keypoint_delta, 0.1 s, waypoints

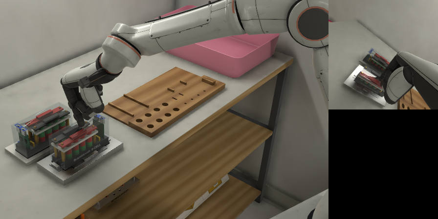R -191 702 1033, -2 100 1, -77 -2 64, 0, tips 30 63 114, 24 69 177, 9 62 106, -15 57 94, -31 55 85. Camera 1604, 2 54 84, 100 -4 0

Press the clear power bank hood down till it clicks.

R499499502501499499501499499t500500500i498511502m499501500r500500500l500500500
